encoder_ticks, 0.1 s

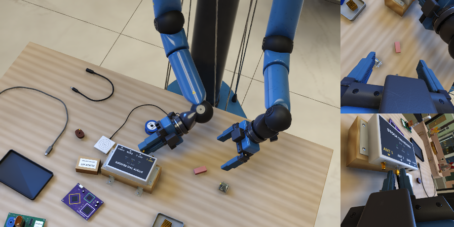R joints -34 16 57 -70 -79 38, 563 -139 58, 58 -72 -38, -9 -52 85, 15. L joints 3 15 89 34 -94 -73, 557 116 125, 15 -56 -82, -97 -25 -1, 94. Torso joints 749. Base. Camera 1398 35 1495, -57 -7 -82, -19 98 5
1661,2227,2693,1251,1149,2483,15,2084,2213,3058,2439,977,1215,94,749,0,0,2048

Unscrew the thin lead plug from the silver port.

1689,2166,2842,1357,1208,2481,15,2083,2212,3060,2439,977,1216,94,749,0,0,2048
